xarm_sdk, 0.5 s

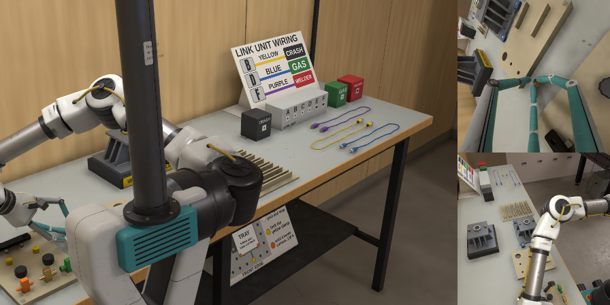R 559 -89 19, 9 -72 -69, -8 69 -72, 15, tips 0 -13 200, 12 7 199, -12 7 199. Base. Camera -668 411 868, 69 -58 -44, -64 -77 2
arm.set_servo_cartesian([558.8, -89.2, 18.7, -133.9, -0.1, -173.1])
arm.set_gripper_position(72)
arm.move_thumb(0.0, -13.4, 199.7)
arm.move_index(12.4, 6.9, 199.4)
arm.move_middle(-11.9, 6.8, 199.5)
base.move(0.0, 0.0, 0.0)

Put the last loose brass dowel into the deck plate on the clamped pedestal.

arm.set_servo_cartesian([559.1, -93.3, 20.5, -159.5, -0.1, -173.1])
arm.set_gripper_position(53)
arm.move_thumb(0.0, -13.7, 200.0)
arm.move_index(8.3, 5.8, 199.4)
arm.move_middle(-10.0, 6.7, 199.1)
